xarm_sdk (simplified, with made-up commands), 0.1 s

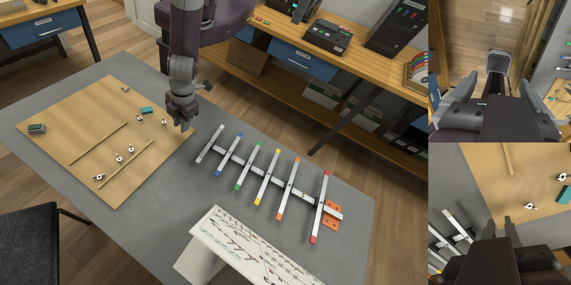R 223 -457 65, 1 0 -100, -99 16 -1, 24. L 349 25 321, 0 0 -100, 0 -100 0, 94. Base. Camera 479 -797 593, -20 54 -81, 82 55 16
right.set_servo_cartesian([222.8, -456.7, 65.2, -179.2, -0.1, -99.3])
right.set_gripper_position(216)
left.set_servo_cartesian([349.4, 24.9, 321.5, -179.9, 0.1, 0.0])
left.set_gripper_position(850)
base.move(0.0, 0.0, 0.0)

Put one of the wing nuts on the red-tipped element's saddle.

right.set_servo_cartesian([169.4, -452.2, 64.7, -179.6, -0.4, -107.8])
left.set_servo_cartesian([349.4, 25.1, 321.4, -179.9, 0.0, 0.0])
base.move(-0.1, 0.0, 0.0)
